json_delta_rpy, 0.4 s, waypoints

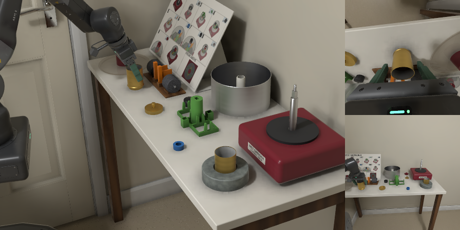R 536 250 836, 35 8 -93, -22 98 0, 80. Base. Camera 387 -1557 1683, 13 86 -49, 98 -17 -5

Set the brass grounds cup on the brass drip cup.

{"arm": {"position": {"x": 0.2, "y": -0.5, "z": 0.2}, "grip": 0.45}, "base": {"forward": 0.2, "left": 0.1, "turn_left": 0.0}}
